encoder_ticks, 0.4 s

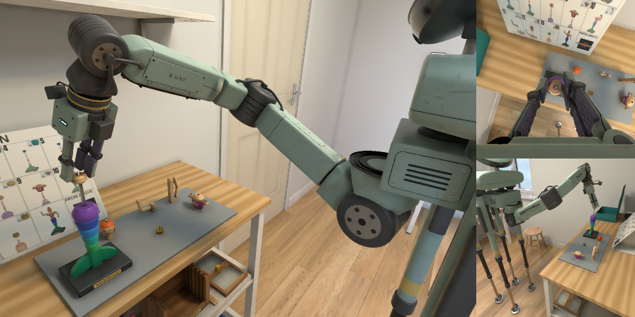R joints 14 116 -72 87 -88 98 66, 726 308 263, 41 7 -91, 18 -98 0, 27. Torso joints 602. Base. Camera 214 548 498, 48 -79 -39, -84 -54 5
2202,3365,1224,3041,1050,3164,2803,27,602,0,0,2048

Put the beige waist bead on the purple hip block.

2217,3333,1197,3098,1027,3129,2836,18,602,0,0,2048
